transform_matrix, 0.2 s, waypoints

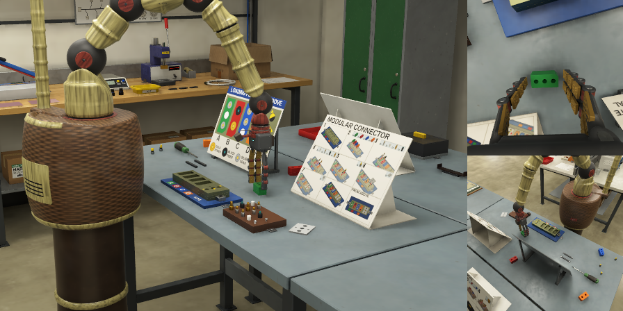R 459 -391 42, -1 0 -100, 44 90 0, 76. Base. Camera -1179 -1857 725, 69 67 -26, 70 -72 0
matrix: -0.898 0.439 -0.006 0.459 0.439 0.898 0.002 -0.391 0.007 -0.001 -1.000 0.042; gripper: 0.076
base: 0.000 0.000 0.000

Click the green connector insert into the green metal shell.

matrix: -0.898 0.439 -0.007 0.459 0.439 0.898 0.003 -0.391 0.007 -0.001 -1.000 0.041; gripper: 0.046
